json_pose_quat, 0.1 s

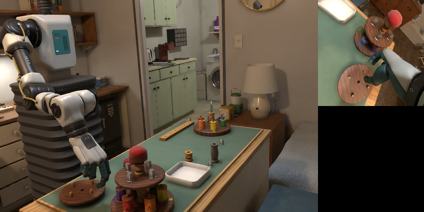R 580 -356 84, -24 0 -97, 97 0 -24, 47, tips 15 16 125, 23 78 125, 6 77 125, -10 41 66, -21 39 60. Base. Camera 1200 -881 479, -56 80 -24, 83 56 -7
{"arm": {"position": [0.580, -0.356, 0.084], "rotation": [0.087, -0.701, -0.702, 0.087], "gripper": 0.047, "thumb": [0.015, 0.016, 0.125], "index": [0.023, 0.078, 0.125], "middle": [0.006, 0.077, 0.125], "ring": [-0.010, 0.041, 0.066], "little": [-0.021, 0.039, 0.060]}, "base": [0.000, 0.000, 0.000]}

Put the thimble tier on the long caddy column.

{"arm": {"position": [0.579, -0.358, 0.072], "rotation": [0.088, -0.704, -0.699, 0.086], "index": [0.023, 0.077, 0.125]}}
